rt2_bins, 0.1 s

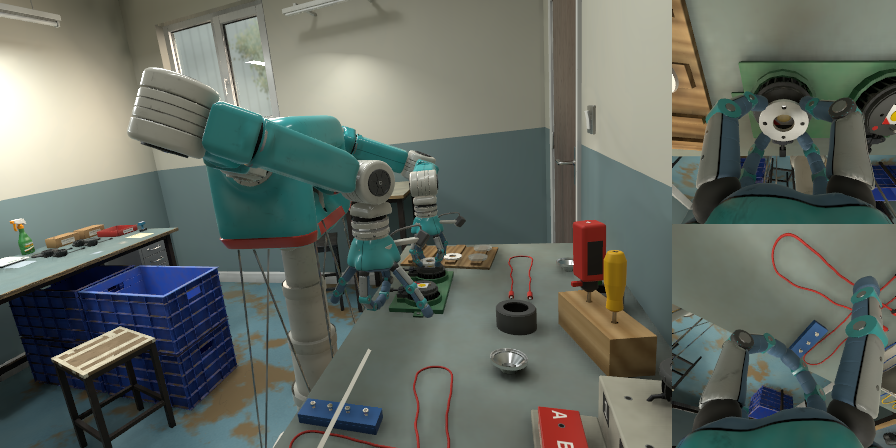R 310 -405 151, -1 -1 -100, -27 -96 1, 0, tips 0 -6 110, 86 0 116, 0 5 110, -86 0 116. L 354 72 66, 0 -1 -100, 65 -76 0, 50, tips 0 31 123, 32 0 123, 0 -32 123, -32 0 123. Base. Camera 462 -1033 453, -31 93 -23, 95 28 -13

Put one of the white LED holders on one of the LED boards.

0 128 128 128 128 128 128 254 128 128 128 128 128 128 128 128 128 128 128 128 128 128 127 128 128 128 183 128 128 128 128 128 128 128 128 128 128 128 128 128 128 128
